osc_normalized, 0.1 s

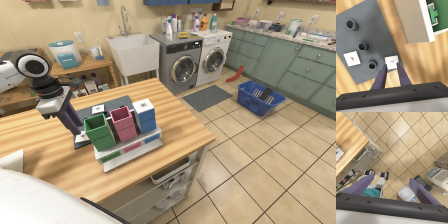R 359 -256 323, 0 0 -100, 0 -100 0, 128. L 315 493 69, 0 0 -100, -78 -62 0, 33. Head 23 43. Camera 146 32 468, 67 28 -68, 39 -92 0

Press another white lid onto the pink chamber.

[0.000, 0.000, 0.000, 0.000, 0.000, 0.000, -1.00, -0.004, -0.003, -0.060, 0.000, -0.001, -0.014, 0.48, 0.000, 0.000]
